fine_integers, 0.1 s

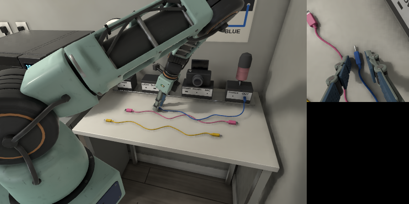R 559 114 24, -1 35 -94, 100 4 0, 34. Camera -31 -290 539, 66 49 -57, 55 -83 -6
55925,11416,2446,-19799,-20628,-3625,3387

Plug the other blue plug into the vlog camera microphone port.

55928,11426,2398,-19804,-20631,-3635,2388
